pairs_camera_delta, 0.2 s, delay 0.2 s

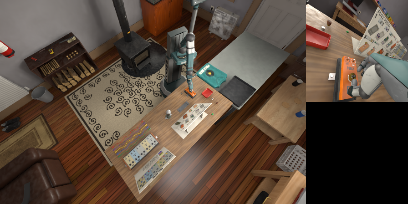R 458 -153 1670, 8 42 90, 11 90 -43, 16, tips 17 25 107, 17 69 108, 6 44 74. Base. Camera 1551, -7 -42 -90

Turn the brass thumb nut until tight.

position x=+0 y=+5 z=+10 grip=+1 thumb thumb_x=+0 thumb_y=+0 thumb_z=+0 index index_x=+0 index_y=+0 index_z=+0 middle middle_x=+0 middle_y=+0 middle_z=-1 | base forward=+0 left=+0 turn_left=+0.0
